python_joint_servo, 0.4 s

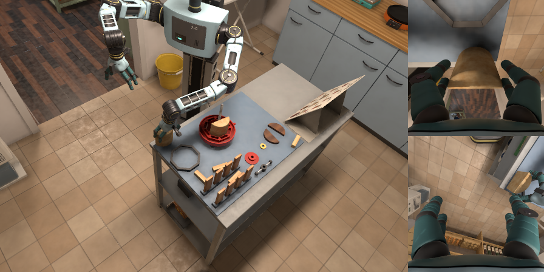R joints 114 23 -102 67 -69 97 133, 554 -134 341, 0 0 -100, 0 100 0, 112, tips 19 -66 131, 19 66 131, -19 66 131, -19 -66 131. L joints 77 21 -83 59 -91 83 11, 571 105 102, -8 -17 -98, 90 -44 0, 86, tips 19 51 131, 19 -51 131, -19 -60 130, -19 57 130. Torso joints 724. Base. Camera 1355 536 1285, -58 -17 -80, -40 91 9
right.servo_j([1.996, 0.407, -1.772, 1.172, -1.204, 1.696, 2.321])
right.gripper.move(0.112)
right.move_thumb(0.019, -0.066, 0.131)
right.move_index(0.019, 0.066, 0.131)
right.move_middle(-0.019, 0.066, 0.131)
right.move_ring(-0.019, -0.066, 0.131)
left.servo_j([1.335, 0.361, -1.455, 1.028, -1.591, 1.440, 0.187])
left.gripper.move(0.086)
left.move_thumb(0.019, 0.051, 0.131)
left.move_index(0.019, -0.051, 0.131)
left.move_middle(-0.019, -0.060, 0.130)
left.move_ring(-0.019, 0.057, 0.130)
torso.move(0.724)
base.move(0.000, 0.000, 0.000)

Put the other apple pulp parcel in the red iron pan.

right.servo_j([1.995, 0.407, -1.772, 1.170, -1.204, 1.695, 2.320])
left.servo_j([1.336, 0.360, -1.455, 1.025, -1.590, 1.442, 0.185])
left.gripper.move(0.008)
left.move_thumb(0.019, 0.020, 0.131)
left.move_index(0.019, -0.002, 0.126)
left.move_middle(-0.019, -0.003, 0.126)
left.move_ring(-0.019, 0.002, 0.124)
